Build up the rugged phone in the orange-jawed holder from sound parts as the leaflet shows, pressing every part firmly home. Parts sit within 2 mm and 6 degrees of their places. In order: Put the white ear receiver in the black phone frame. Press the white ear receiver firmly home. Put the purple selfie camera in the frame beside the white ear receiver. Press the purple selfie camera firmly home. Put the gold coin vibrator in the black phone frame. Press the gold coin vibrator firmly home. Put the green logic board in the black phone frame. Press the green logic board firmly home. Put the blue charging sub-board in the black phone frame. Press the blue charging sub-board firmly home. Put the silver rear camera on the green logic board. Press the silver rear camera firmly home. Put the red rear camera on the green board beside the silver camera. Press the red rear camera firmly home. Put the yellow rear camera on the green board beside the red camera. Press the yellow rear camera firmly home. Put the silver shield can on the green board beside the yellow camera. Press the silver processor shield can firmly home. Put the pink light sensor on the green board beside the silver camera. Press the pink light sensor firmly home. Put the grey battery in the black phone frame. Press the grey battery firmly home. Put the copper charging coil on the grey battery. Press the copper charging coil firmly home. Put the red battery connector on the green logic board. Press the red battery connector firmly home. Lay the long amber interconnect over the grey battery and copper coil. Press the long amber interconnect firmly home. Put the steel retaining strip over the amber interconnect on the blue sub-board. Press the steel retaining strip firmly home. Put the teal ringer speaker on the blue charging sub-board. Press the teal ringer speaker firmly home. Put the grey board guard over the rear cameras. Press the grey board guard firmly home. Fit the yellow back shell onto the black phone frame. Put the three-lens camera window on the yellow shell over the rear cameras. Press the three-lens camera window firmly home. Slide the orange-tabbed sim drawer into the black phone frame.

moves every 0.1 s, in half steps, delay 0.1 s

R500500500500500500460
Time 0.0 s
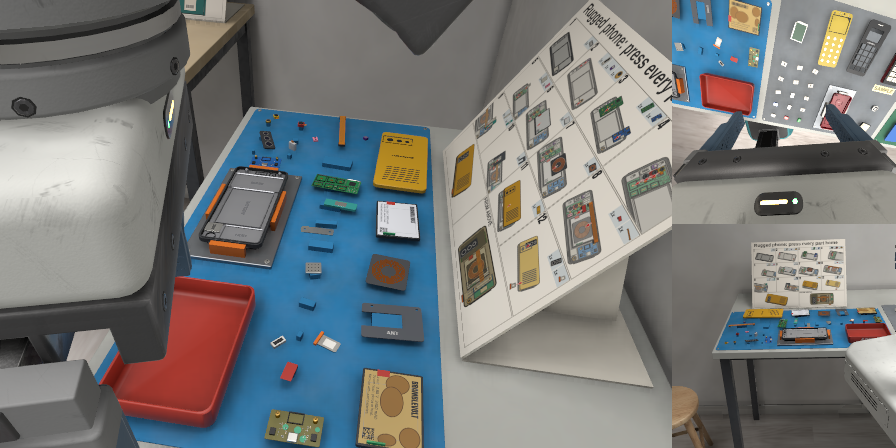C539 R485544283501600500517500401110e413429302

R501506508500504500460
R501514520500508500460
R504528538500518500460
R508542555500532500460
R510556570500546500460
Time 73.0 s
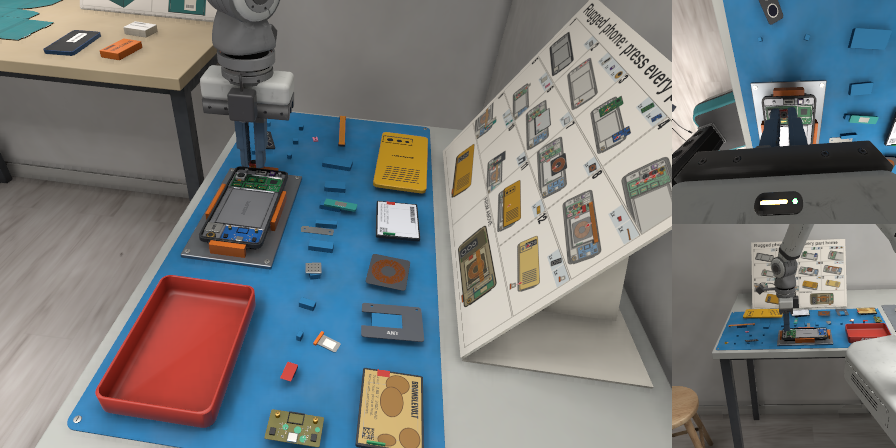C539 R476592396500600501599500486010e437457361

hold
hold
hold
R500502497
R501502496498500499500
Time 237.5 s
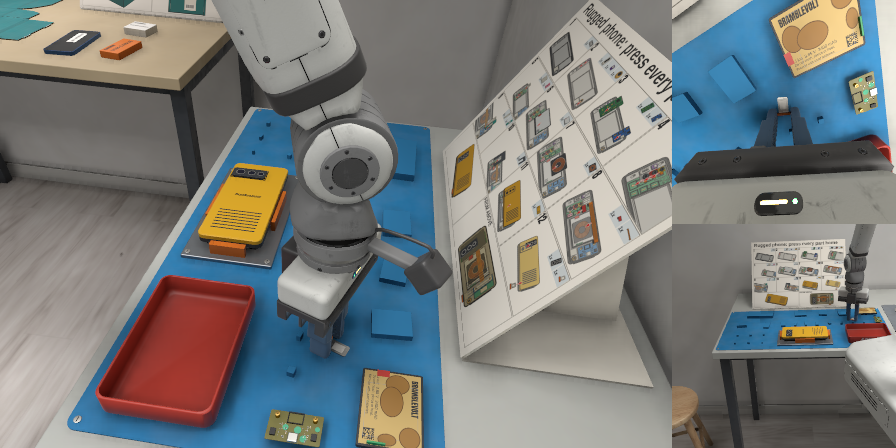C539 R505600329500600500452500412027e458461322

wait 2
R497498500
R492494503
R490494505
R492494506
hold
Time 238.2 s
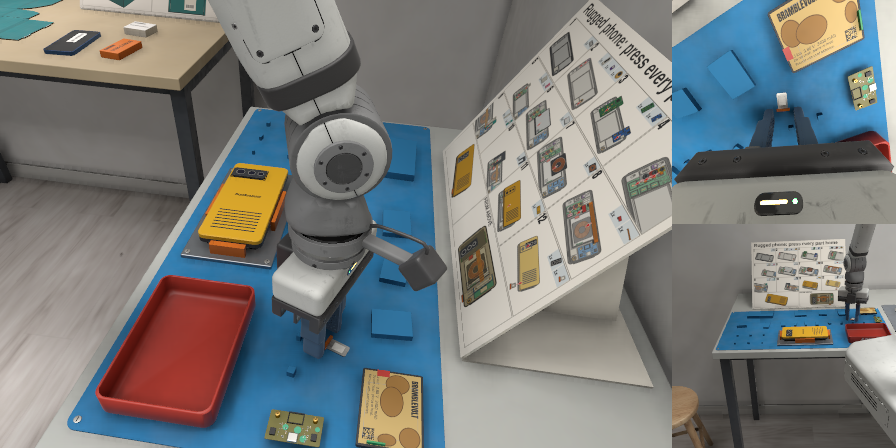C539 R503600330500600500452500412027e457460323

R499498502
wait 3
R500502500500502500500
R500504500
R500506500
R500506500
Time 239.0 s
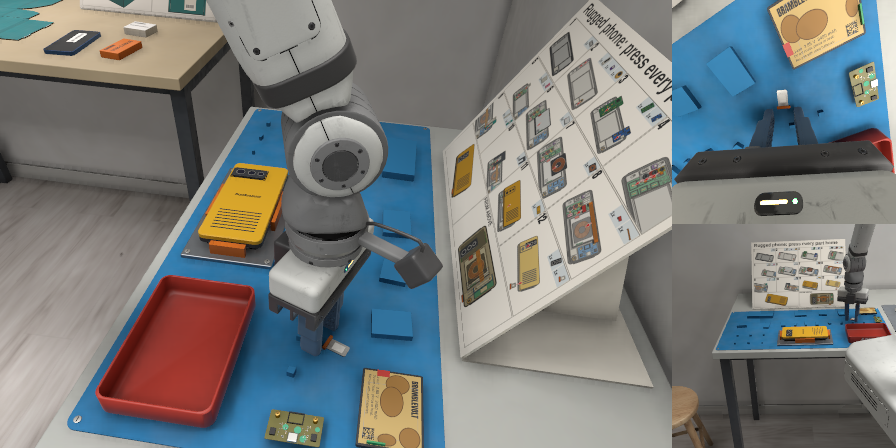C539 R503600330500600500452500413027e457461323

hold
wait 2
R500500500500500500494
hold
hold
R500498500500500500494
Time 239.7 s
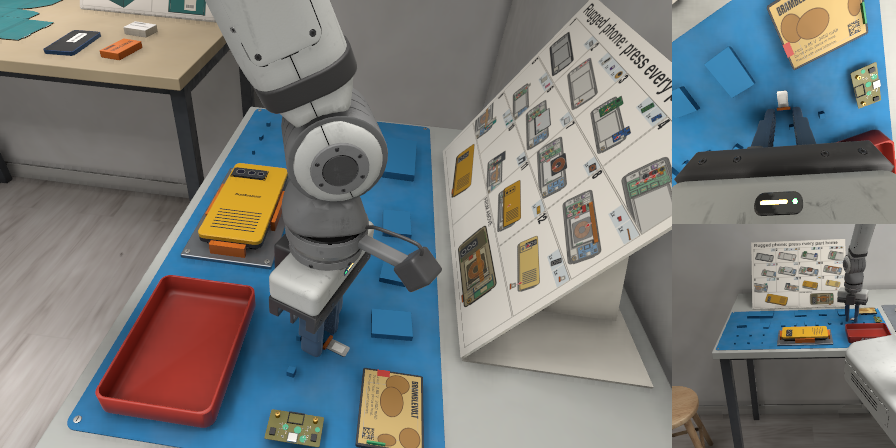C539 R503601330500600500452500413021e457461323

hold
R500500500500500500494
hold
R498500499500500500494
R500490500
R500474500
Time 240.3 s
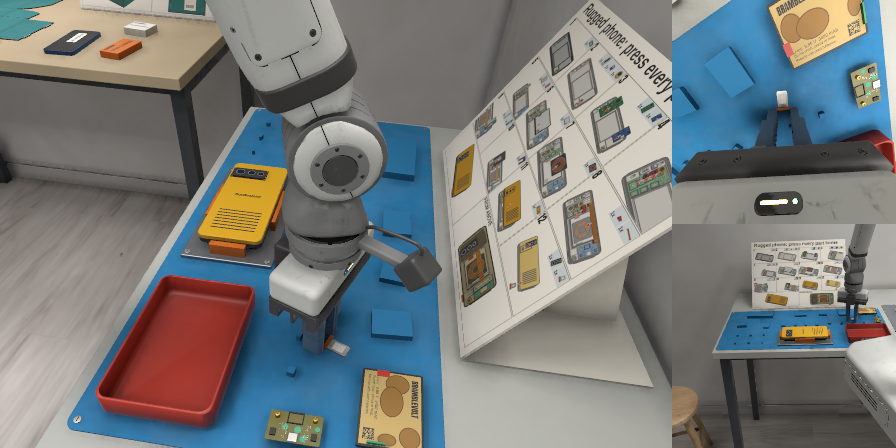C539 R503600330500600500452500413017e457461323

R491456508
R474444520499496502500
R452450540499490502500
R426470560500484500500
R410488575500480500500
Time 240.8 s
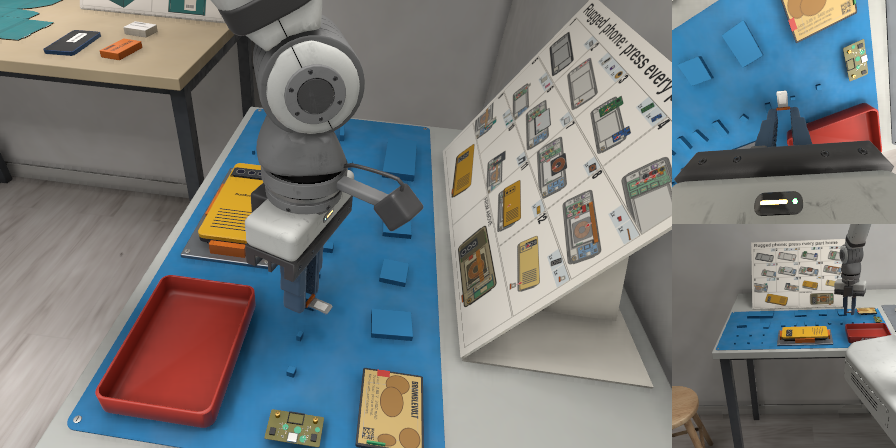C539 R491589340500600499459500409017e447450328

R405496581500478500500
R405500581502478501500
R403500580502478501500
R406502577502478501500
R413504572502478501500
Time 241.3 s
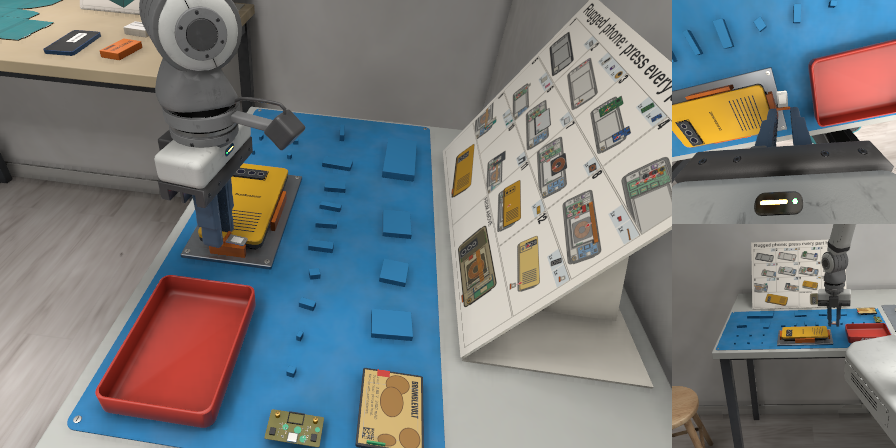C539 R468589360500600499477499403017e435445342

R429512560502482501500
R449526543502490501500
R469534526502496501500
R488532511
R497522503500498500500
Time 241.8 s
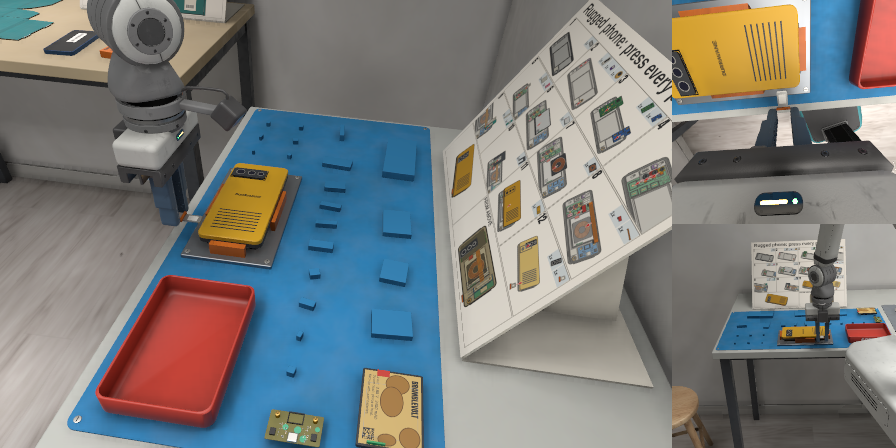C539 R456595370500600500486500401017e433448352

R500510500
hold
hold
hold
R503500500
R506500502500502500500
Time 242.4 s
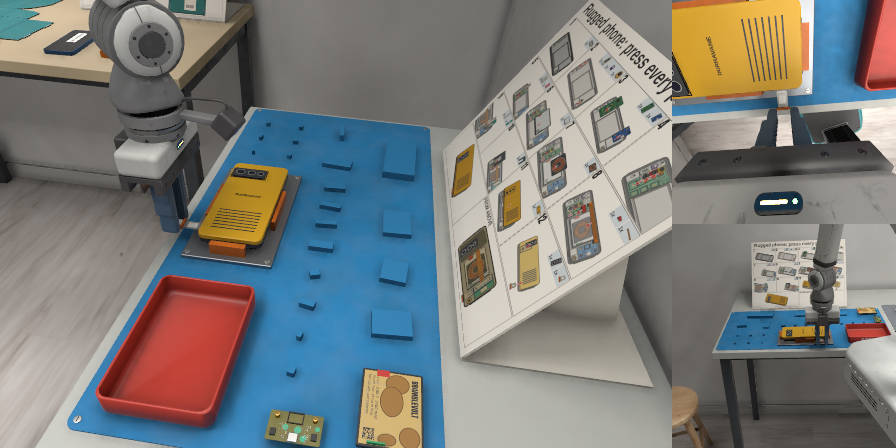C539 R456596370500600500486500401017e433449353

R507500501
R508498499
R510498498
R511500499
R511500499
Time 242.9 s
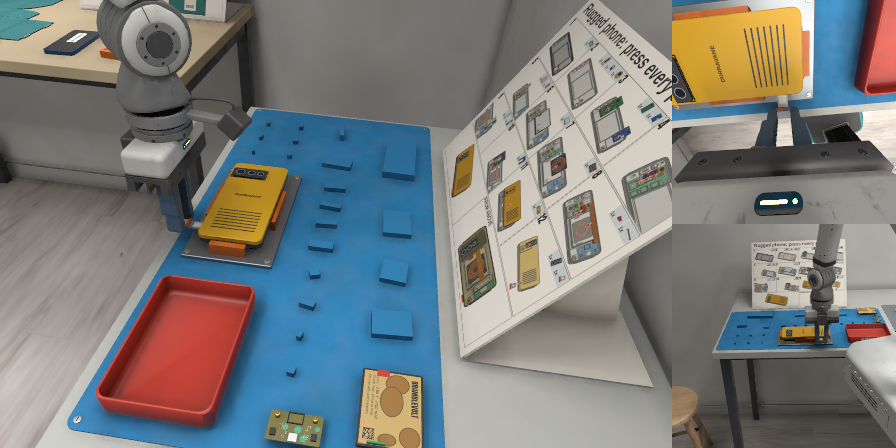C539 R458596370500600500485500401017e435449352

R511500499
R511500499
R511500499
R511500499
R510500498
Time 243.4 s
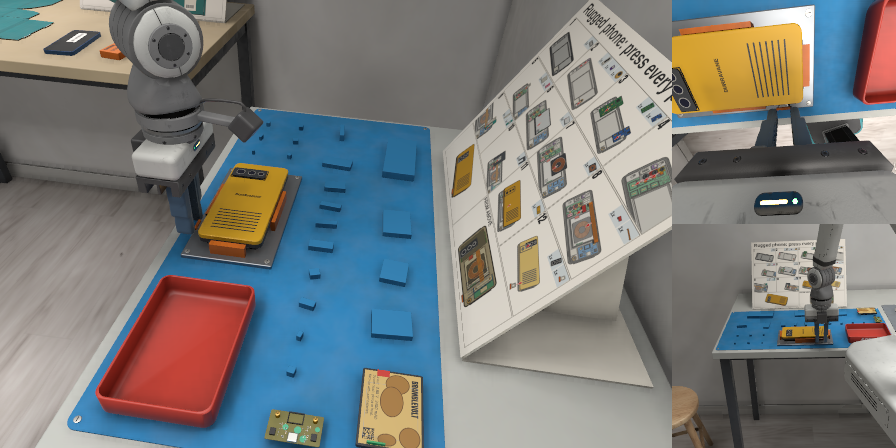C539 R461596369500600500485500401017e436450351

R510500498
R510500498
R510500501
R510500501
hold
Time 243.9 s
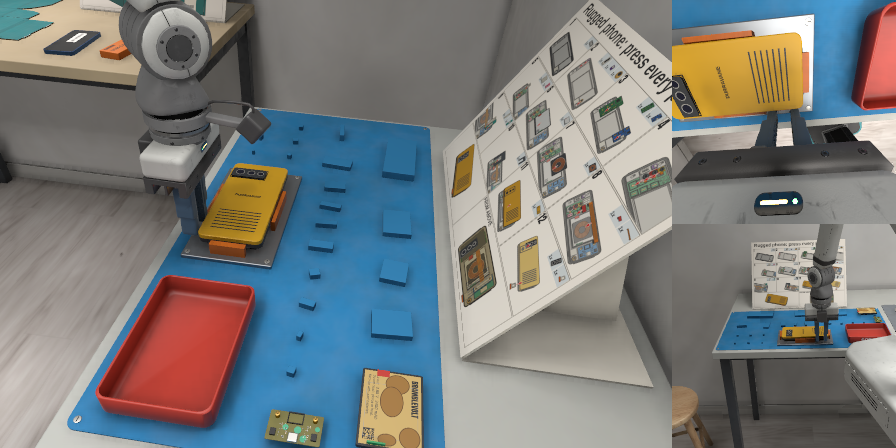C539 R462596369499600500486499401017e437450351

R502500501501500498500
hold
hold
hold
hold
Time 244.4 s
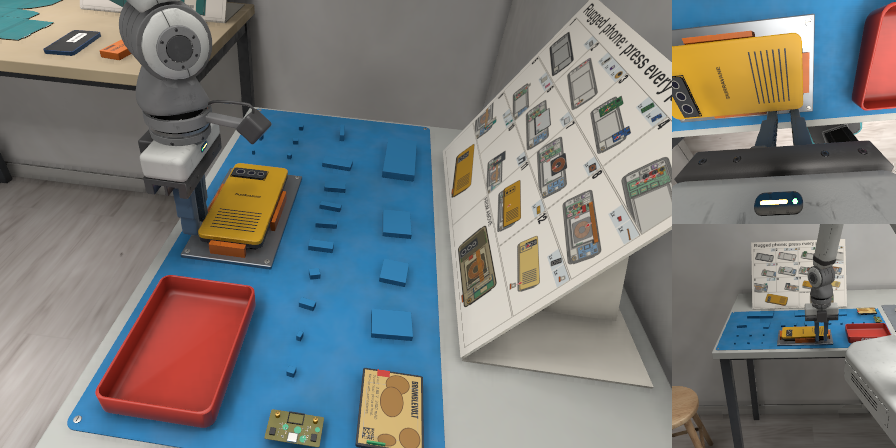C539 R462596369499600500485500401017e436450351

hold
R502500501498500499510
R502500501500500497508
R502500501501500498500
hold
R500498503
